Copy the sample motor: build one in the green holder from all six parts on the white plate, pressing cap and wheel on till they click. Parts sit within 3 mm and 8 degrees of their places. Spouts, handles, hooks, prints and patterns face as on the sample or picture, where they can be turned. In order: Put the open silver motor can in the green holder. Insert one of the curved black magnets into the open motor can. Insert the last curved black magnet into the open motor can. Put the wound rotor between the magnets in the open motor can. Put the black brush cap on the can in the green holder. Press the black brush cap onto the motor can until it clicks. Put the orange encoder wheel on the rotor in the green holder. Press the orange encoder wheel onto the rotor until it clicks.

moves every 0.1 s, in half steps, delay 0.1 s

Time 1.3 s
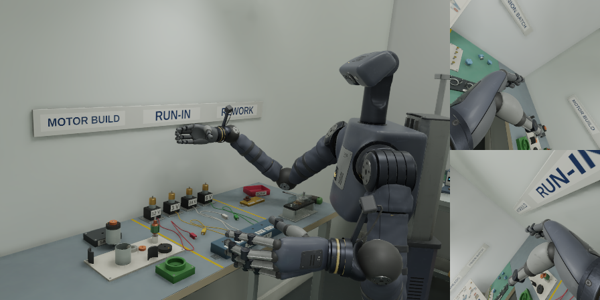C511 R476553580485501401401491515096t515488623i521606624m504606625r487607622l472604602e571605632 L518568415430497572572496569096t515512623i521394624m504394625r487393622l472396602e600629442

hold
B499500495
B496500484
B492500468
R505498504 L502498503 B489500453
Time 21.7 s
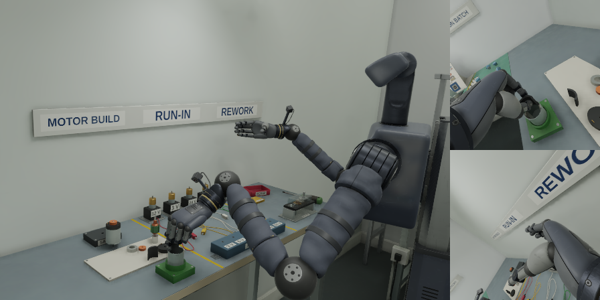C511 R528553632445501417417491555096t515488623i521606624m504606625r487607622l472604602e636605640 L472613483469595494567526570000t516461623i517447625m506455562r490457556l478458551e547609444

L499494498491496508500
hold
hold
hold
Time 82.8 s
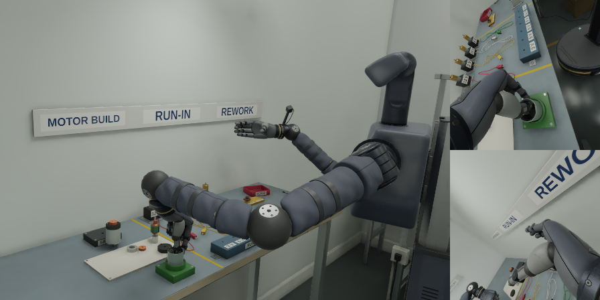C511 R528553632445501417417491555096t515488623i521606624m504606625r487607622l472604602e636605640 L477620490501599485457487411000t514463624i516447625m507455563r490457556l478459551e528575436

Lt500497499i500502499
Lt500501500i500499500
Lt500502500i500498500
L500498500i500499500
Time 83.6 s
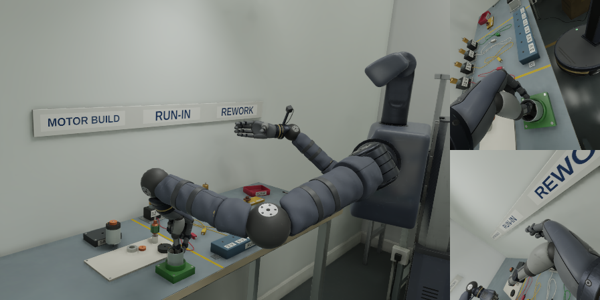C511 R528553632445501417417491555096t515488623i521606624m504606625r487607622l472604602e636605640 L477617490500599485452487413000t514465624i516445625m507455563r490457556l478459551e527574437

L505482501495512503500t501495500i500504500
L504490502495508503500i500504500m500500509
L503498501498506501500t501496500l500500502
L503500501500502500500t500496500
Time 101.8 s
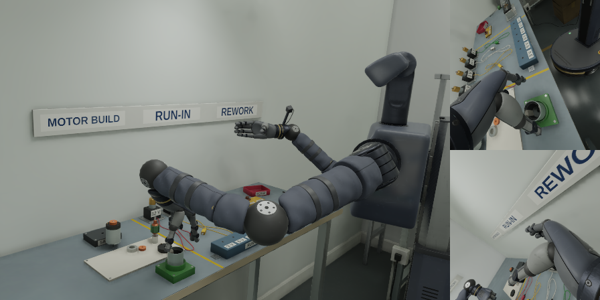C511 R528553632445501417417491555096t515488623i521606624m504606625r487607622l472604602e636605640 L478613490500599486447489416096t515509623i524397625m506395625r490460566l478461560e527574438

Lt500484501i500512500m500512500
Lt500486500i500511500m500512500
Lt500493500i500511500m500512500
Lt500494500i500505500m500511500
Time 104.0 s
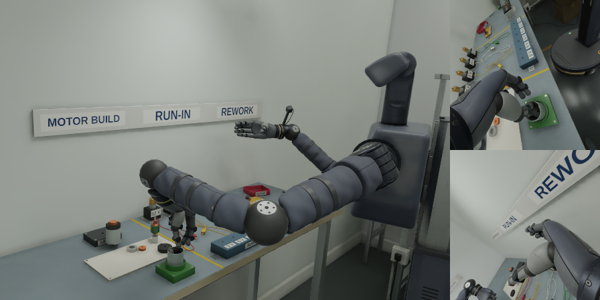C511 R528553632445501417417491555096t515488623i521606624m504606625r487607622l472604602e636605640 L478613490500599486447489416018t516468624i523435625m506436625r490460565l479460559e527574438

L500510504t500495499i500503499m500503499r500499500
L500512504498500501500t500496500i500506500m500504500r500499500
L501510502t500497499i500503499m500503499r500500499
L502510499t500502500i500501500m500500501r500501500
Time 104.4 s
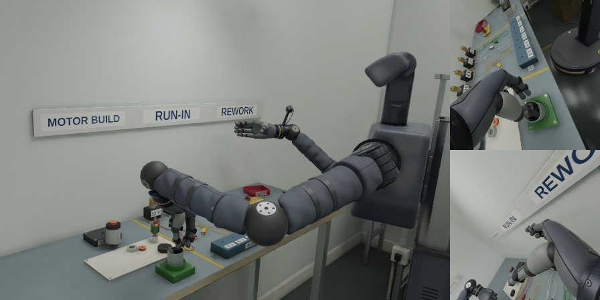C511 R528554632445501417417491555096t515488623i521606624m504606625r487607622l472604602e636605640 L478615490500599485447487416012t515466624i524439626m506440625r490459566l479460559e527575438

L500508500t499500500i500501500m500501500
L500504500t500492498i500505499m500504498r500500499l500500499
Lt500501501i500501500m500501500r500500499l500501500
Lt500498501i500504500m500504500r500500501
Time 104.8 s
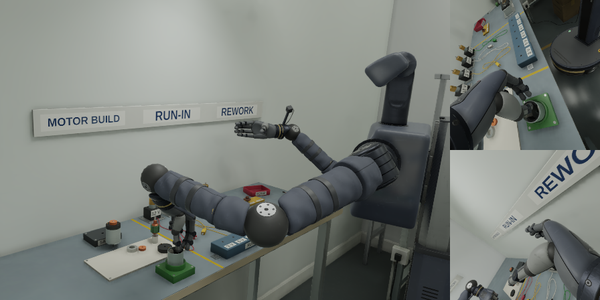C511 R528553632445501417417491555096t515488623i521606624m504606625r487607622l472604602e636605640 L478617490500599485447487416006t515463623i523442625m506442624r490460565l479461559e527575438

Lt500505501r500500501l500500501
Li500504500m500504500
Li500505500m500504500
Lt500501500m500504500
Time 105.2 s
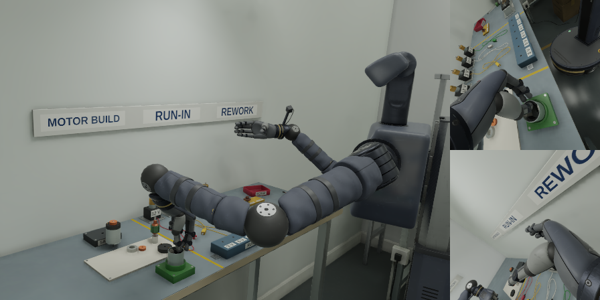C511 R528553632445501417417491555096t515488623i521606624m504606625r487607622l472604602e636605640 L478616490500599485447487416007t515467624i524445625m506445625r490460566l479461560e527575438

Lt500496500i500501500m500501500
Lt501490497i499502498m500503498r500499498l500500498
Lt502483495i498506497m499506497r500500497
Lt502482494i498508497m499508496r500500497l501500497
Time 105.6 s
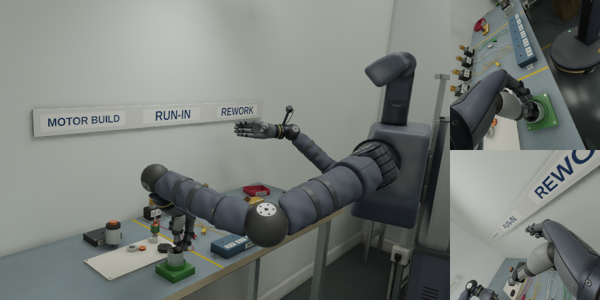C511 R528553632445501417417491555096t515488623i521606624m504606625r487607622l472604602e636605640 L478616490500599485447487416000t515462623i523449624m506448624r490460565l479461559e527575438

Lr500500497
Lm500508496r500500497l501499497
Li498508497r500500497
Lt501485494r500500497l500500498
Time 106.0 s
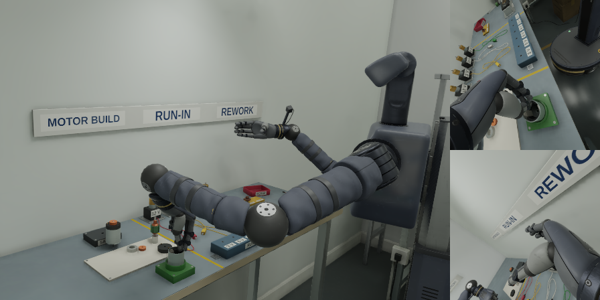C511 R528553632445501417417491555096t515488623i521606624m504606625r487607622l472604602e636605640 L478616490500599485447487416000t515460623i523450624m506449624r490460561l479460555e527575438

L500502500r500500497l500500498
L500506500
L500512500r500499498l500499498
L501516497
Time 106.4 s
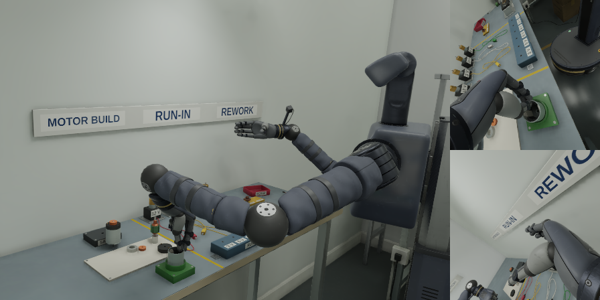C511 R528553632445501417417491555096t515488623i521606624m504606625r487607622l472604602e636605640 L478617490500599485447487416000t515460623i522451625m507450624r491460558l479460553e527575438

L501520497
L499524498t502484494i499507497r499499499l500499499
L499528498
L499530498
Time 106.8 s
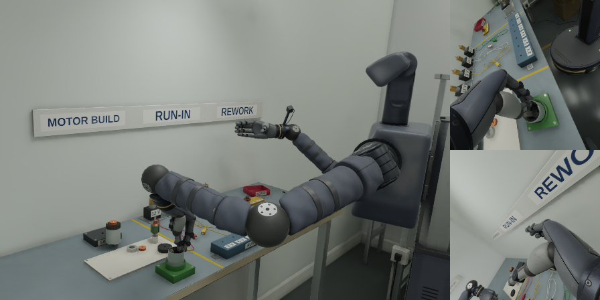C511 R528553632445501417417491555096t515488623i521606624m504606625r487607622l472604602e636605640 L478617491499599485447487416000t515461623i523451624m507450624r490459557l478459552e527576438

L499530498r500499499
L500528496
L500526496t502486495i498505498m499505498r500499499
Lt501492498i499502499m499503499r500499501
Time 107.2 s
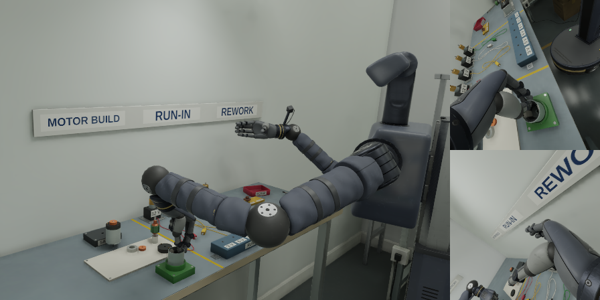C511 R528553632445501417417491555096t515488623i521606624m504606625r487607622l472604602e636605640 L478618491499599485447487416000t515461623i523451624m507450624r490458556l478458551e527576438

Lt501496499i500501500m499501500r500500502l500501502
L501522497r500501503l501501503
L501510497r500501503
L501502497499504498500
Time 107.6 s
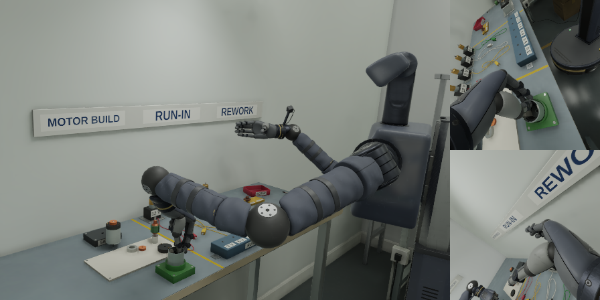C511 R528553632445501417417491555096t515488623i521606624m504606625r487607622l472604602e636605640 L478618490499599485447487416000t515462623i524450625m506449624r490458559l479459553e527576438

L502500496499516498500
L505502497500524500500
L503502498502516499500
Lm500503499
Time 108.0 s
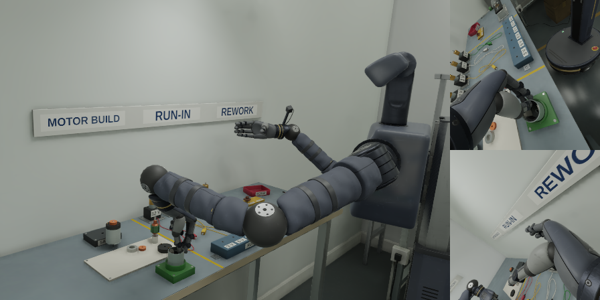C511 R528553632445501417417491555096t515488623i521606624m504606625r487607622l472604602e636605640 L478618490497599485438487423000t515461623i524449625m506449625r490458560l479459554e526576440

hold
hold
L500500500t500497499i499501499m500502499
L499498498t500499500i500501500m500501500
L499494498t500501500i500499500m500499500
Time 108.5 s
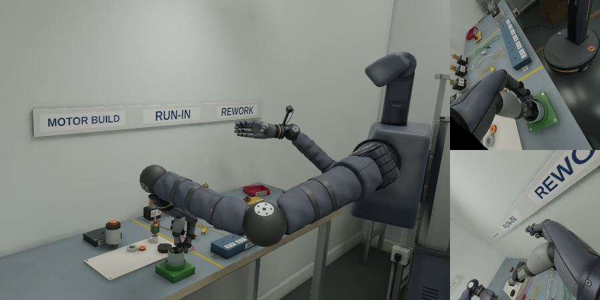C511 R528553632445501417417491555096t515488623i521606624m504606625r487607622l472604602e636605640 L478617490498599485437487423000t515462623i523449625m506448625r490458560l479459554e526576440

L500486500
L496466505t500502500i500498500m500498500
L486450515501498502500t500503500i500496500m500497500
L468458540505486501500t500506500i500490500m500491500r500500502l500500501e479482531
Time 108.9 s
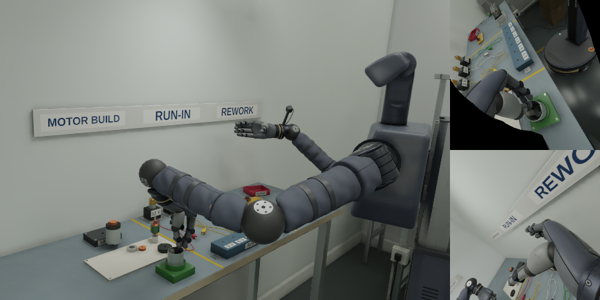C511 R528553632445501417417491555096t515488623i521606624m504606625r487607622l472604602e636605640 L477611491498599486438487423002t515464624i524447625m506446625r490458560l479459554e524574442

L449474563510472501500t500504501i500491500r500502503
L440486571513466502500m500494500r500501505l500500502
L439494574515466502500r500501503
L437498575514466503500t500501500i500499500r500500502l500500502
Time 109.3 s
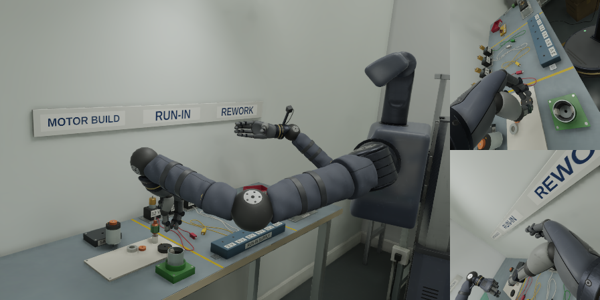C511 R528554632445501417417491555096t515488623i521606624m504606625r487607622l472604602e636605640 L465607506500600495457495410015t515468624i524438625m506438625r490460564l479459556e519572453

L437498575513466506500r500500502
L439498576514466508500l500500502
L440500575514466508500
L443498569511468507500l500501501
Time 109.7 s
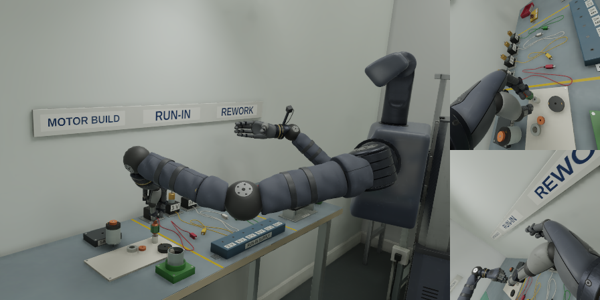C511 R528553632445501417417491555096t515488623i521606624m504606625r487607622l472604602e636605640 L451606523496600504481503402016t515469624i524438625m506438625r490460566l478459558e515571467

L452496559510474508500
L472496535506484506500
L490500511l501501501
hold
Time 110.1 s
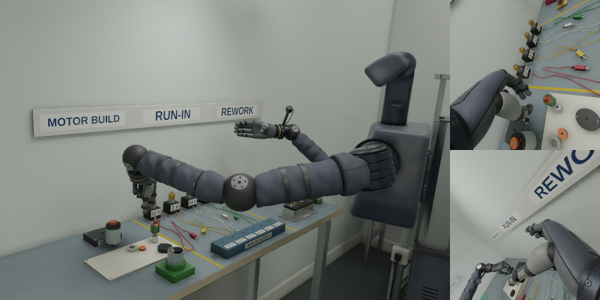C511 R528554632445501417417491555096t515488623i521606624m504606625r487607622l472604602e636605640 L445606531493599507494507400016t515469624i524438625m506438625r490460566l478461559e514570473

hold
L509506499
L520512498
L530520496501500502500
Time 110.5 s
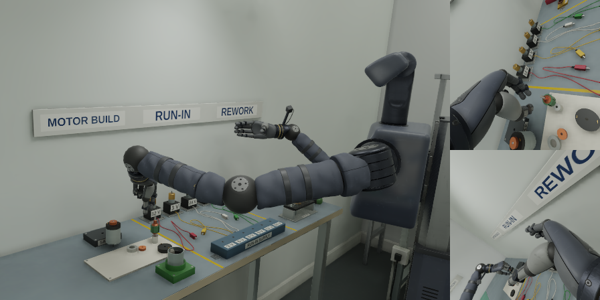C511 R528554632445501417417491555096t515488623i521606624m504606625r487607622l472604602e636605640 L446607531492599507494507400016t515469624i524438625m506438625r490460566l479461560e515572471

L532524495e514526454
L524528497
L513528499500500500500
L505524501
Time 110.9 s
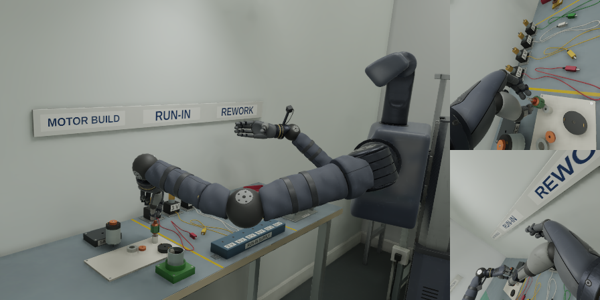C511 R528553632445501417417491555096t515488623i521606624m504606625r487607622l472604602e636605640 L451613530491599508494507400016t515469624i524438625m506438625r490460566l479461560e518577464

L502518499t500496500i500504500m500504500
L500510500t500495500i500505500m500505500
L500504500i500505500m500505500
Lt500496500i500505500m500505500
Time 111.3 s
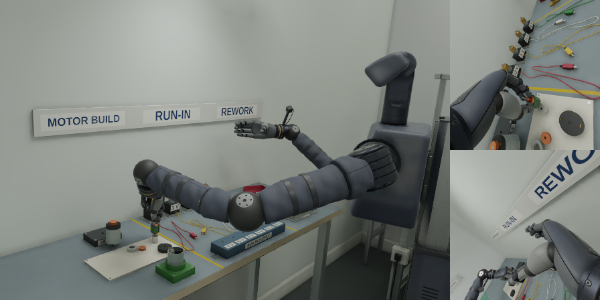C511 R528553632445501417417491555096t515488623i521606624m504606625r487607622l472604602e636605640 L452616530491599508494507400007t515465624i524442625m506442625r490460566l479461560e518578464

Lt500496500i500505500m500505500
Lt500499500i500506500m500501500
Lt500497499i500501499m500502499
Lt501493497i499502498m500503498r500500498l500500499
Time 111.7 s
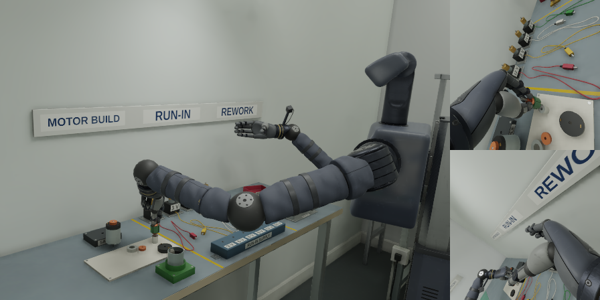C511 R528553632445501417417491555096t515488623i521606624m504606625r487607622l472604602e636605640 L452616531491599508494507400003t515464625i524446626m506445626r490460566l479461560e518578464

Lt501491497m500504498r500500497l500500497
Lt501494498m500503498
Li499503499r500500497l501500497
L500494500r500500497
